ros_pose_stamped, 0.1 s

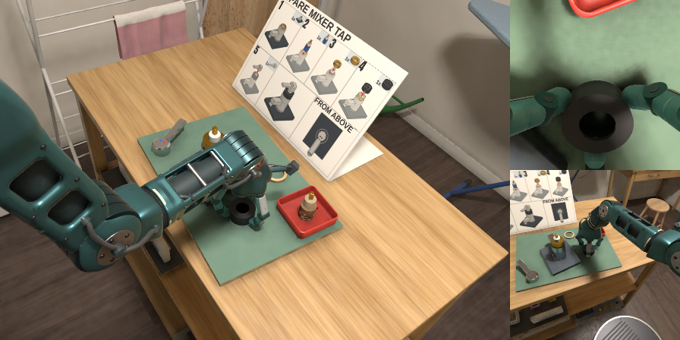R 501 -4 30, 0 0 -100, -94 -33 0, 49, tips 0 -31 152, 30 17 152, -29 17 152. Base. Camera 24 -325 778, 57 36 -73, 62 -78 9
pose: {position: {x: 0.5009, y: -0.0040, z: 0.0304}, orientation: {x: 0.816, y: -0.579, z: 0.000, w: 0.000}}
gripper: {position: 0.0491}
thumb: {thumb_x: 0.0000, thumb_y: -0.0308, thumb_z: 0.1521}
index: {index_x: 0.0296, index_y: 0.0171, index_z: 0.1523}
middle: {middle_x: -0.0291, middle_y: 0.0168, middle_z: 0.1523}
base: {forward: 0.0000, left: 0.0000, turn_left: 0.000}

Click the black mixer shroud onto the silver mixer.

pose: {position: {x: 0.5009, y: -0.0040, z: 0.0314}, orientation: {x: 0.816, y: -0.579, z: 0.000, w: 0.000}}
gripper: {position: 0.0341}
thumb: {thumb_x: 0.0000, thumb_y: -0.0069, thumb_z: 0.1417}
index: {index_x: -0.0009, index_y: -0.0006, index_z: 0.1368}
middle: {middle_x: 0.0005, middle_y: 0.0000, middle_z: 0.1367}
